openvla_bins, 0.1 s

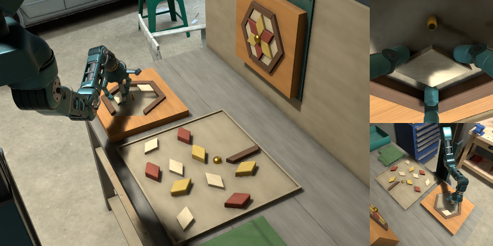R -270 -111 1866, 6 79 62, -57 53 -63, 58, tips 0 -37 152, 32 19 152, -33 19 152. Base. Camera 1098, -6 -78 -62

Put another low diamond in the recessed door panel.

128 127 127 130 122 134 101 128 128 128 128 128 128 128 128 128 128 128 128
